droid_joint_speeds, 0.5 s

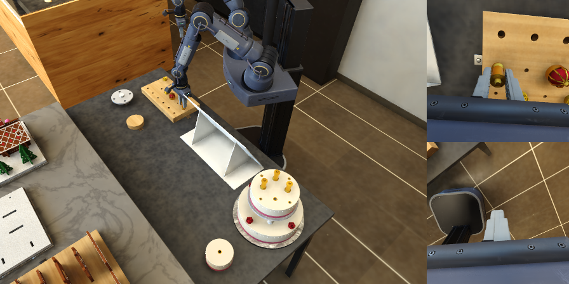R joints 23 20 -12 112 -20 39 -19, 353 -419 203, 0 0 -100, 0 -100 0, 0. L joints -30 64 -17 102 -8 23 55, 430 49 70, 0 0 -100, 44 -90 0, 22. Torso joints 588. Base. Camera 567 1359 1235, -15 -65 -75, -97 22 0

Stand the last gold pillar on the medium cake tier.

[0.00, 0.00, 0.00, 0.00, 0.00, 0.00, 0.00, 1.00, -0.09, -0.26, -0.02, 0.07, 0.01, 0.21, 0.00, 1.00, 0.000, 0.000, 0.000, 0.000]
